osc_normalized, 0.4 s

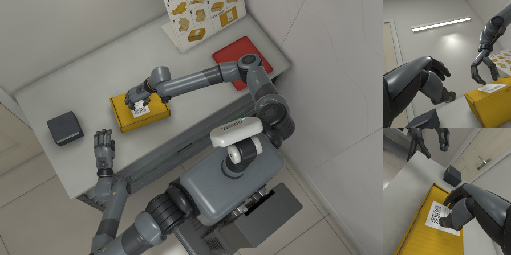R 562 27 116, 2 5 -100, 40 92 5, 33, tips 17 22 124, 26 71 124, 6 71 125, -15 72 121. L 491 214 166, 69 -54 -47, -49 13 -86, 43, tips 17 -17 123, 26 -76 125, 6 -77 124, -15 -77 121. Base. Camera -35 257 1572, 24 -23 -94, -61 -79 4

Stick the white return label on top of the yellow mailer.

[0.284, -0.081, -0.054, 0.000, 0.000, 0.000, 0.32, 0.000, 0.000, 0.000, 0.000, 0.000, 0.000, 0.000, 0.000, 0.000, 0.000, 0.000, 0.000, 0.000, -0.006, 0.000, 0.000, 0.000, 0.000, 0.10, 0.000, 0.000, 0.000, 0.000, 0.000, 0.000, 0.000, 0.000, 0.000, 0.000, 0.000, 0.000, 0.000, 0.000, 0.000]
